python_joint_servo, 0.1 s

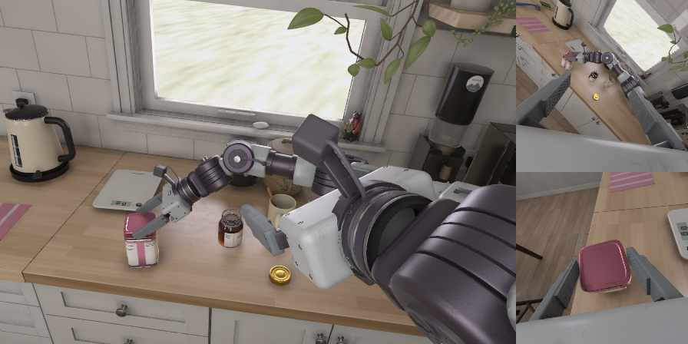R joints 59 53 -49 57 -43 0 -119, 735 -454 119, 76 23 -60, 28 -96 0, 80. L joints 113 27 -59 131 -60 -6 -19, 399 -110 497, 34 -85 -41, -83 -48 30, 104. Torso joints 825. Camera 435 208 712, 3 -85 -52, -99 -9 9
right.servo_j([1.031, 0.930, -0.863, 0.993, -0.753, 0.003, -2.085])
right.gripper.move(0.080)
left.servo_j([1.969, 0.471, -1.028, 2.282, -1.049, -0.107, -0.336])
left.gripper.move(0.104)
torso.move(0.825)

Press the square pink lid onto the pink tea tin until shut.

right.servo_j([1.027, 0.924, -0.866, 0.983, -0.747, 0.007, -2.090])
right.gripper.move(0.060)
left.servo_j([1.969, 0.471, -1.028, 2.281, -1.049, -0.106, -0.337])
